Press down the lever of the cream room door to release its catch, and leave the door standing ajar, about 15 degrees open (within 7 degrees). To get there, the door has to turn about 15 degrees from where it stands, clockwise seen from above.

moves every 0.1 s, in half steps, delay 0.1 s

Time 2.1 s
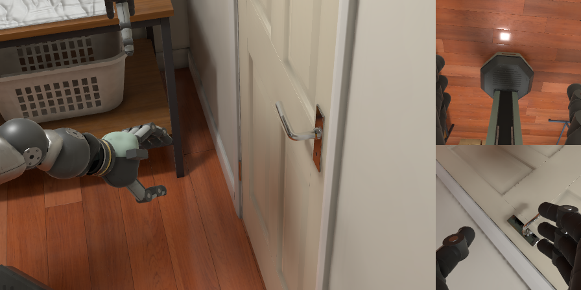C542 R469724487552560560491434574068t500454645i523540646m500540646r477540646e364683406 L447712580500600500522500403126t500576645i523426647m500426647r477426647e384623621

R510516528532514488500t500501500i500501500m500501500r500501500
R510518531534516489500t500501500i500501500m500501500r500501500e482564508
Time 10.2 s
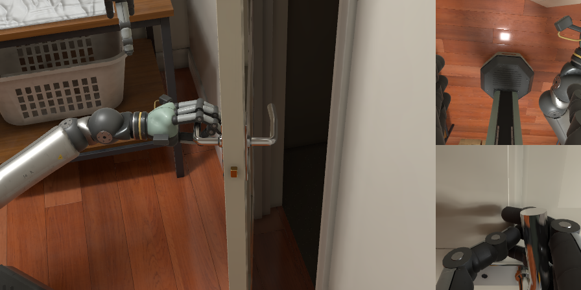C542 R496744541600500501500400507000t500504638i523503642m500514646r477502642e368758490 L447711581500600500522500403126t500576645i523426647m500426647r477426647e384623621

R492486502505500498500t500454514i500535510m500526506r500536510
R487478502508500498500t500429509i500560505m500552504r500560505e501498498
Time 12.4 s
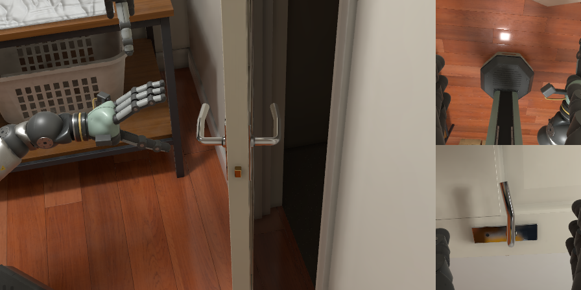C542 R466739539599500513500400500126t500424645i523574647m500574646r477574647e347761474 L447712581500600500522500403126t500576645i523426647m500426647r477426647e384623621

hold
hold
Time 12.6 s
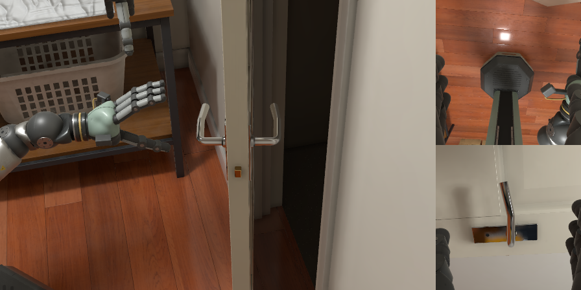C542 R466739539599500513500400500126t500424645i523574647m500574646r477574647e347761474 L447712581500600500522500403126t500576645i523426647m500426647r477426647e384623621

done
